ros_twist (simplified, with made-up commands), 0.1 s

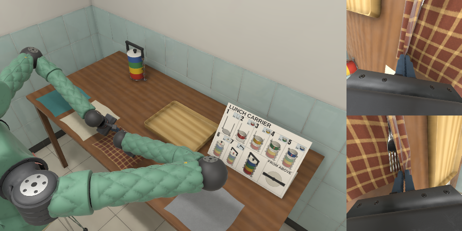R 619 -97 818, 57 0 -82, 82 0 57, 6. L 625 130 814, 57 0 -82, -82 0 -57, 2. Base. Camera 13 -840 1931, 55 49 -68, 66 -75 -1

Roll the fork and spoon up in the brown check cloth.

right_twist: {linear: {x: 0.000, y: 0.000, z: 0.000}, angular: {x: 0.00, y: 0.00, z: 0.00}}
right_gripper: {position: 0.006}
left_twist: {linear: {x: -0.003, y: -0.004, z: 0.002}, angular: {x: 0.00, y: 0.00, z: 0.00}}
left_gripper: {position: 0.000}
cmd_vel: {linear: {x: 0.000, y: 0.000}, angular: {z: 0.00}}
